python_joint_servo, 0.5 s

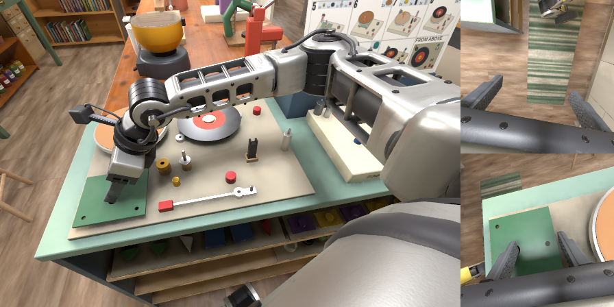R joints 81 30 -93 106 -104 50 8, 444 30 37, 20 54 -82, 94 -35 0, 66. L joints 138 85 -109 125 111 -112 103, 290 350 209, -1 0 -100, -87 50 0, 110. Torso joints 325. Base. Head -32 48. Camera 107 -42 396, 57 -35 -74, -53 -85 0
right.servo_j([1.421, 0.530, -1.628, 1.843, -1.811, 0.868, 0.141])
right.gripper.move(0.066)
left.servo_j([2.408, 1.491, -1.897, 2.180, 1.937, -1.947, 1.796])
left.gripper.move(0.110)
torso.move(0.325)
base.move(0.000, 0.000, 0.000)
head.move(-0.558, 0.836)

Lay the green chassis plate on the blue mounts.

right.servo_j([1.420, 0.530, -1.627, 1.846, -1.820, 0.869, 0.156])
right.gripper.move(0.051)
head.move(-0.555, 0.836)
